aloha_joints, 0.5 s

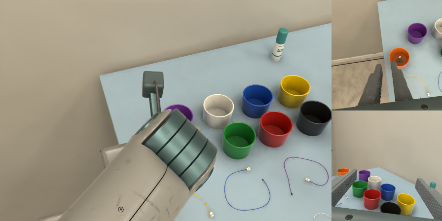R joints 57 47 -56 138 25 -41 -128, 586 -29 189, 65 76 -7, 76 -65 -3, 128. L joints -16 116 24 127 -96 60 58, 561 425 168, 55 6 -83, 7 -100 -3, 20. Torso joints 582. Camera 230 457 681, 63 -14 -77, -24 -97 -1
[-0.278, 2.027, 0.415, 2.218, -1.676, 1.049, 1.018, 0.15, 0.992, 0.818, -0.980, 2.400, 0.442, -0.714, -2.242, 1.00, 0.582]

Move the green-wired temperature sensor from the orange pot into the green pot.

[-0.604, 2.277, 0.524, 1.904, -1.239, 1.061, 0.796, 0.15, 0.994, 0.818, -0.980, 2.403, 0.444, -0.715, -2.242, 1.00, 0.581]
